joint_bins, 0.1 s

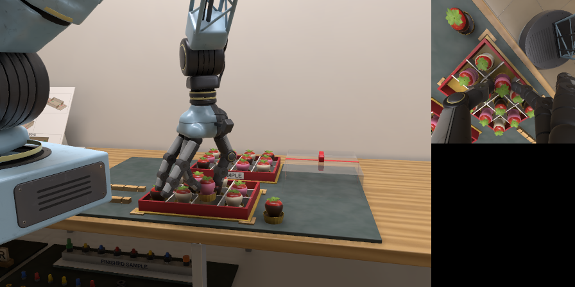R joints 67 43 68 138 -66 44 -103, 484 -79 89, 1 -1 -100, -90 43 -2, 31, tips 0 -29 176, 30 113 167, 0 26 178, -30 103 172. Torso joints 549. Camera -206 -567 353, 81 54 -21, 55 -83 -2

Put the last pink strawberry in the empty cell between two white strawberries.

126 129 124 129 124 126 131 28 128 128 128 128 128 128 128 128 128 128 128 128 128
